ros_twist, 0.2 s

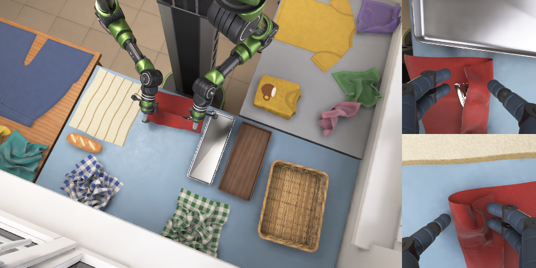R 303 -61 25, 17 0 -99, -99 -1 -17, 50, tips 0 -34 145, 12 33 147, -12 33 147. L 254 178 76, 0 -1 -100, 100 4 0, 50, tips 0 34 146, 12 -33 147, -12 -33 147. Base. Camera 583 305 1268, -22 -8 -97, -36 93 1

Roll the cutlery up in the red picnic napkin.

right_twist: {linear: {x: -0.015, y: -0.003, z: -0.005}, angular: {x: 0.00, y: 0.00, z: 0.00}}
right_gripper: {position: 0.050}
right_thumb: {thumb_x: 0.000, thumb_y: 0.000, thumb_z: 0.000}
right_index: {index_x: 0.000, index_y: 0.000, index_z: 0.000}
right_middle: {middle_x: 0.000, middle_y: 0.000, middle_z: 0.000}
left_twist: {linear: {x: 0.000, y: 0.000, z: 0.000}, angular: {x: 0.00, y: 0.00, z: 0.00}}
left_gripper: {position: 0.050}
left_thumb: {thumb_x: 0.000, thumb_y: 0.000, thumb_z: 0.000}
left_index: {index_x: 0.000, index_y: 0.000, index_z: 0.000}
left_middle: {middle_x: 0.000, middle_y: 0.000, middle_z: 0.000}
cmd_vel: {linear: {x: 0.000, y: 0.000}, angular: {z: 0.00}}
